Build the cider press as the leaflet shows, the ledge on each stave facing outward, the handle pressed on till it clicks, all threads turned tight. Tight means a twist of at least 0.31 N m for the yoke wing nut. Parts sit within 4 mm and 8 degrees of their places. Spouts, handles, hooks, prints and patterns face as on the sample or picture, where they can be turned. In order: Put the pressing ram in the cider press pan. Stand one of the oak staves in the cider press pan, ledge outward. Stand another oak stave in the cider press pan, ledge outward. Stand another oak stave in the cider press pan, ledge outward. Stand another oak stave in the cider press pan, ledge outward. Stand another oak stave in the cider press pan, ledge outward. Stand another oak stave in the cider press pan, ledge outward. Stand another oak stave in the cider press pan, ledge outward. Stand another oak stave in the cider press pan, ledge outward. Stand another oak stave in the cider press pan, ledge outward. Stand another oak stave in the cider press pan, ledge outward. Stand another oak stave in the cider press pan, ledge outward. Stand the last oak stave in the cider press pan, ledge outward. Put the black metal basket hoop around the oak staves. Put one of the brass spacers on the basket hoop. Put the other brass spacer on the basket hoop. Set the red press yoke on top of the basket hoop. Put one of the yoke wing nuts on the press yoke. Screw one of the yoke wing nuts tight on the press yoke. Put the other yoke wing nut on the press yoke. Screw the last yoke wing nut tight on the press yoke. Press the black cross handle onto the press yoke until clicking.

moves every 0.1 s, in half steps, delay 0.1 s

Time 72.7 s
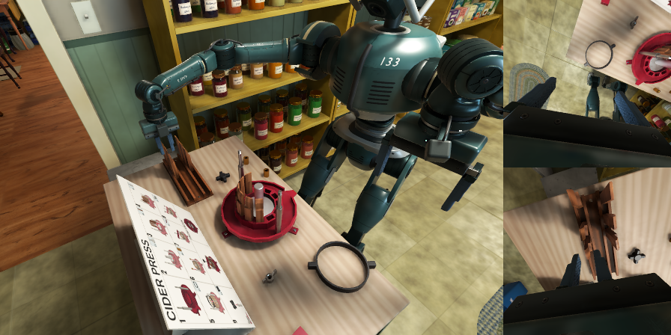C542 R424640427500600500586500552025e475579481 L572592329500600500433500574110e643560322

R501532498500498500500
R503542499
R501536498498498499500
R500522500
R500508500
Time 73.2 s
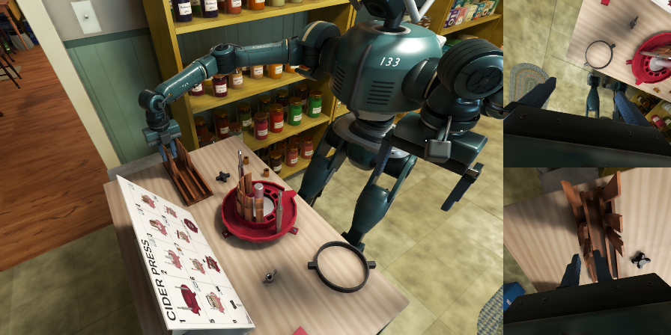C542 R424648426500600500585500553025e475582480 L572592329500600500433500574110e643560322

hold
hold
R500500500500500500475
hold
hold
hold
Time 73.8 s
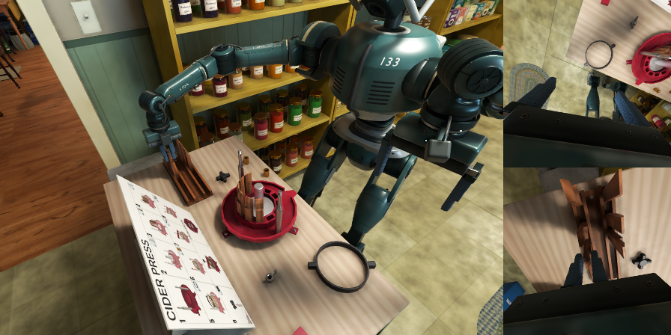C542 R424648426500600499585500553012e475582480 L572592329500600500433500574110e643560322

hold
hold
R500488500
R500468500
R500438500e498466503 Le500500500
R501410498
